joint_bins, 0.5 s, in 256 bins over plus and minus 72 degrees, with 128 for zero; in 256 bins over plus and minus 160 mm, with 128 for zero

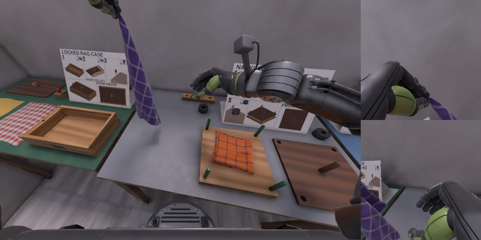R joints 88 54 -70 131 59 -58 107, 443 -44 270, 13 75 -64, 99 -10 9, 40, tips 15 19 124, 21 74 126, 4 74 125, -13 75 122, -28 77 110. L joints 124 54 -75 122 58 -75 64, 473 158 471, 70 -12 -70, -69 12 -71, 0, tips 14 -39 125, 21 -50 125, 4 -45 124, -12 -47 122, -27 -49 110. Torso joints 332. Base. Head 0 48. Camera 97 4 503, 67 0 -74, 0 -100 0

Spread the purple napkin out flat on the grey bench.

128 128 128 128 128 128 128 105 128 128 128 128 128 128 128 128 128 128 128 128 128 128 128 128 128 128 128 128 128 128 0 128 128 128 128 128 128 128 128 128 128 128 128 128 128 128 128 128 128 128 128 128
